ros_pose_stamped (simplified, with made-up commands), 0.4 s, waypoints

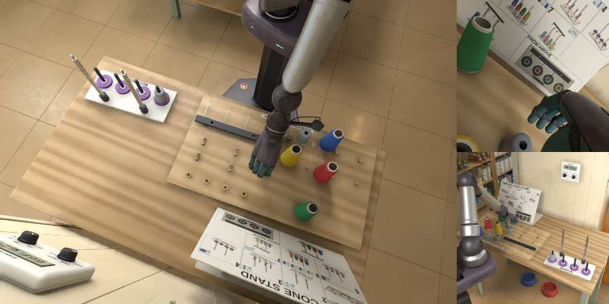R 485 307 81, 0 0 -100, 93 37 0, 51, tips 15 13 124, 22 79 125, 4 80 125, -12 80 122, -28 82 110. Base. Camera 764 361 871, -27 -20 -94, -65 76 2
pose: {position: {x: 0.4849, y: 0.3066, z: 0.0811}, orientation: {x: 0.561, y: 0.828, z: -0.002, w: 0.000}}
gripper: {position: 0.0512}
thumb: {thumb_x: 0.0148, thumb_y: 0.0134, thumb_z: 0.1244}
index: {index_x: 0.0215, index_y: 0.0793, index_z: 0.1253}
middle: {middle_x: 0.0038, middle_y: 0.0801, middle_z: 0.1254}
ring: {ring_x: -0.0122, ring_y: 0.0803, ring_z: 0.1217}
little: {little_x: -0.0277, little_y: 0.0822, little_z: 0.1096}
base: {forward: 0.0000, left: 0.0000, turn_left: 0.000}

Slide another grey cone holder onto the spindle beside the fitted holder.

pose: {position: {x: 0.4843, y: 0.3054, z: 0.0533}, orientation: {x: 0.561, y: 0.828, z: -0.002, w: 0.000}}
gripper: {position: 0.0513}
thumb: {thumb_x: 0.0149, thumb_y: 0.0127, thumb_z: 0.1243}
index: {index_x: 0.0215, index_y: 0.0800, index_z: 0.1253}
middle: {middle_x: 0.0039, middle_y: 0.0805, middle_z: 0.1253}
ring: {ring_x: -0.0122, ring_y: 0.0804, ring_z: 0.1217}
little: {little_x: -0.0276, little_y: 0.0824, little_z: 0.1096}
base: {forward: -0.0001, left: 0.0001, turn_left: 0.000}
